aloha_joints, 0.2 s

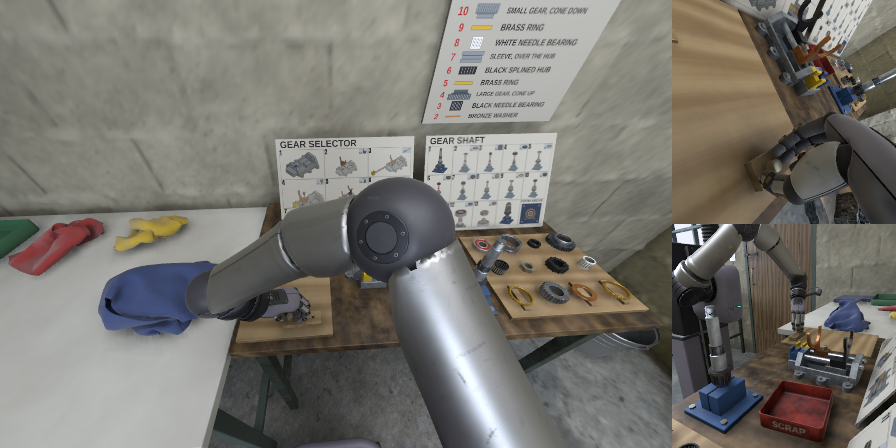R joints 134 -14 57 99 -59 -84 155, 378 79 41, -1 0 -100, 38 -93 0, 19, tips 13 25 104, 17 55 105, 4 58 105, -11 55 102. Torso joints 659. Base. Camera 134 -7 519, 75 -6 -66, -7 -100 0
[2.345, -0.241, 0.988, 1.729, -1.034, -1.464, 2.712, 0.24, 0.013, 0.025, 0.104, 0.017, 0.055, 0.105, 0.004, 0.058, 0.105, -0.011, 0.055, 0.102, 0.659, 0.000, 0.000, 0.000]

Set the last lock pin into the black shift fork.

[2.342, -0.241, 0.988, 1.730, -1.036, -1.462, 2.715, 0.23, 0.013, 0.025, 0.104, 0.017, 0.055, 0.106, 0.004, 0.056, 0.105, -0.011, 0.055, 0.102, 0.659, 0.000, 0.000, 0.000]
